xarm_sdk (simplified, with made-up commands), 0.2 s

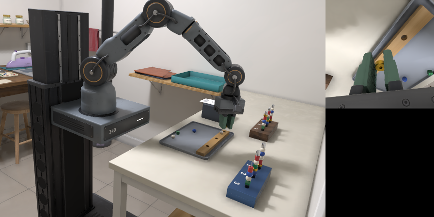R 531 181 113, -1 0 -100, -71 -71 0, 15. Base. Camera 829 -760 477, -50 81 -32, 84 54 8
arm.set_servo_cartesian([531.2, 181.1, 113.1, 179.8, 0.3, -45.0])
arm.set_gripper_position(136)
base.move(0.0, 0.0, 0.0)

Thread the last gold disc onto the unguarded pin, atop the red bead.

arm.set_servo_cartesian([563.1, 138.5, 127.1, 179.8, 0.3, -36.5])
arm.set_gripper_position(89)
